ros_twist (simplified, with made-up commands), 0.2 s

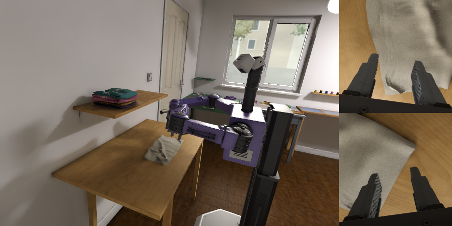R 590 -205 78, 16 5 -99, 65 -76 6, 45. L 473 -59 100, 15 -8 -99, 97 -19 16, 51. Base. Camera 103 1086 638, 34 -89 -29, -92 -37 7

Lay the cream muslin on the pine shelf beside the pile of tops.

right_twist: {linear: {x: 0.028, y: 0.003, z: -0.024}, angular: {x: 0.00, y: 0.04, z: 0.59}}
right_gripper: {position: 0.045}
left_twist: {linear: {x: 0.002, y: -0.089, z: -0.021}, angular: {x: -0.10, y: 0.08, z: 0.67}}
left_gripper: {position: 0.051}
cmd_vel: {linear: {x: 0.000, y: 0.000}, angular: {z: 0.00}}
